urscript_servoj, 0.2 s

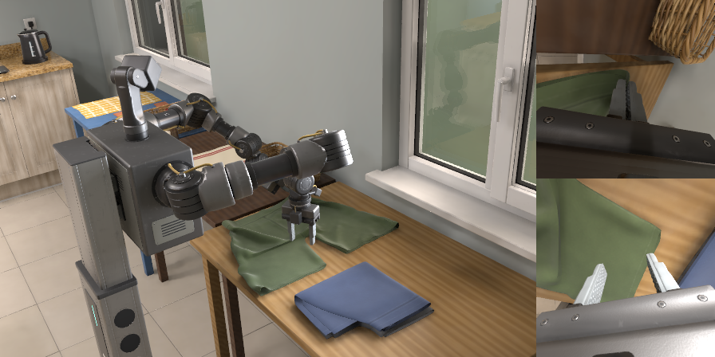R joints 100 22 -116 112 -66 0 -31, 469 -165 858, 0 0 -100, 48 -88 0, 60. L joints 89 26 -124 87 -32 -36 53, 697 228 806, 67 1 -74, 74 0 67, 3. Torso joints 703. Base. Camera -435 -1486 1836, 47 77 -43, 83 -55 -8
servoj([1.7472, 0.3861, -2.0266, 1.9581, -1.1470, 0.0058, -0.5333]) # right
rq_move(116) # right
servoj([1.5454, 0.4611, -2.1590, 1.5135, -0.5626, -0.6231, 0.9303]) # left
rq_move(248) # left
set_torso([0.703])
set_base([0.000, 0.000, 0.0000])

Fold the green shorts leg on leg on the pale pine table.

servoj([1.7476, 0.2824, -1.9889, 2.0116, -1.1626, -0.0020, -0.4982]) # right
servoj([1.5452, 0.4613, -2.1593, 1.5141, -0.5614, -0.6247, 0.9296]) # left
rq_move(255) # left
set_base([0.000, 0.000, -0.0001])
